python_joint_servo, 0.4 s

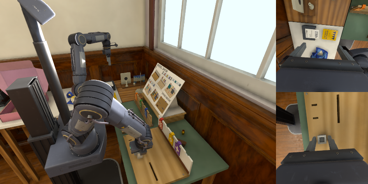R joints 42 26 21 124 -17 33 -98, 338 -254 41, 0 34 -94, 100 0 0, 40. L joints 19 7 -28 72 -10 87 -47, 313 559 323, 0 0 -100, 0 -100 0, 110. Torso joints 521. Base. Camera 190 -758 719, 25 83 -49, 95 -31 -3
right.servo_j([0.728, 0.449, 0.372, 2.171, -0.305, 0.568, -1.703])
right.gripper.move(0.040)
left.servo_j([0.338, 0.125, -0.485, 1.260, -0.181, 1.515, -0.826])
left.gripper.move(0.110)
torso.move(0.521)
base.move(0.000, 0.000, 0.000)

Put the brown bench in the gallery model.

right.servo_j([0.679, 0.272, 0.437, 2.102, -0.205, 0.774, -1.603])
right.gripper.move(0.080)
left.servo_j([0.338, 0.126, -0.485, 1.259, -0.181, 1.515, -0.825])
